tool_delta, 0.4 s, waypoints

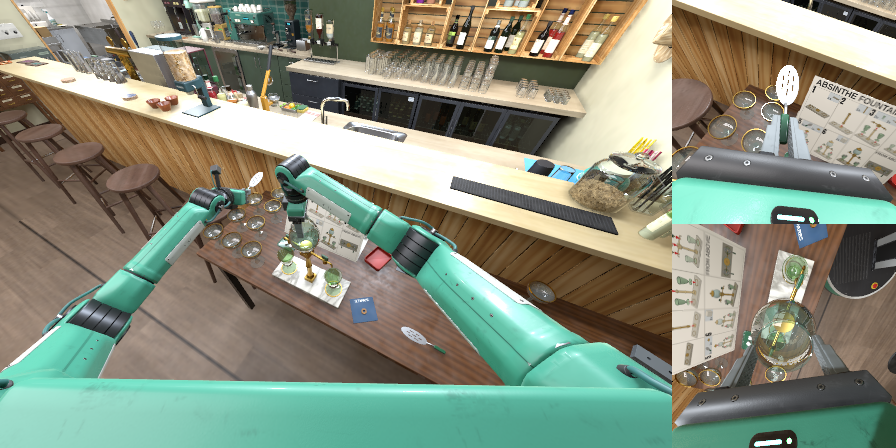R -111 555 493, 0 100 -1, -3 -1 -100, 76. L -349 563 670, 16 52 84, 98 0 -18, 11. Base. Camera 931, 0 75 67, 100 0 0

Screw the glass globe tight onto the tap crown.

R501499500501500500520 L500500500500500500489 B500500500
